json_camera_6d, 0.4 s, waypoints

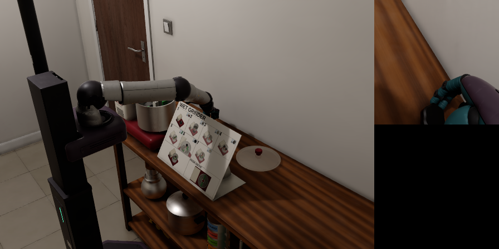R 118 -4 2076, 3 87 49, 35 -47 81, 37, tips 15 22 124, 24 74 126, 6 74 125, -10 40 65, -21 39 59. Base. Camera 1054, -3 -87 -50
{"arm": {"position": [0.118, -0.004, 2.076], "rotation": [-0.937, -0.149, 0.315, 0.347, -0.472, 0.810], "gripper": 0.037, "thumb": [0.015, 0.022, 0.124], "index": [0.024, 0.074, 0.126], "middle": [0.006, 0.074, 0.125], "ring": [-0.010, 0.040, 0.065], "little": [-0.021, 0.039, 0.059]}, "base": [0.000, 0.000, 0.000]}

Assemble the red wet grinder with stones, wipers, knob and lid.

{"arm": {"position": [0.118, -0.019, 2.067], "rotation": [-0.937, -0.149, 0.315, 0.347, -0.472, 0.810], "gripper": 0.020, "thumb": [0.018, 0.053, 0.114], "index": [0.022, 0.056, 0.120], "middle": [0.006, 0.057, 0.119], "ring": [-0.009, 0.040, 0.060], "little": [-0.020, 0.040, 0.054]}, "base": [0.000, 0.000, 0.000]}
